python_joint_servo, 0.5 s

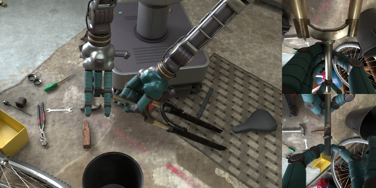R joints 2 79 -31 110 -18 -19 16, 516 -367 419, 14 -10 -99, 99 -7 15, 17, tips 0 -30 231, 37 144 223, 0 16 234, -37 142 224. L joints 14 108 18 74 131 -2 21, 539 -229 304, 2 -58 -81, 99 -11 11, 0, tips 0 13 231, 37 -2 233, 0 -10 234, -37 -7 233. Torso joints 16. Camera 1372 -420 1402, -62 18 -76, 20 98 7
right.servo_j([0.034, 1.373, -0.547, 1.913, -0.323, -0.338, 0.271])
right.gripper.move(0.017)
right.move_thumb(0.000, -0.030, 0.231)
right.move_index(0.037, 0.144, 0.223)
right.move_middle(0.000, 0.016, 0.234)
right.move_ring(-0.037, 0.142, 0.224)
left.servo_j([0.251, 1.883, 0.308, 1.287, 2.283, -0.034, 0.372])
left.gripper.move(0.000)
left.move_thumb(0.000, 0.013, 0.231)
left.move_index(0.037, -0.002, 0.233)
left.move_middle(0.000, -0.010, 0.234)
left.move_ring(-0.037, -0.007, 0.233)
torso.move(0.016)

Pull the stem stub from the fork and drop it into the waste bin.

right.servo_j([0.039, 1.367, -0.548, 1.918, -0.328, -0.340, 0.268])
right.gripper.move(0.003)
right.move_thumb(0.000, -0.012, 0.225)
right.move_index(0.037, 0.129, 0.230)
right.move_middle(0.000, -0.011, 0.221)
right.move_ring(-0.037, 0.138, 0.226)
left.servo_j([0.244, 1.873, 0.301, 1.297, 2.288, -0.029, 0.378])
left.move_thumb(0.000, -0.003, 0.224)
left.move_index(0.037, 0.006, 0.229)
left.move_middle(0.000, 0.001, 0.230)
left.move_ring(-0.037, 0.001, 0.230)
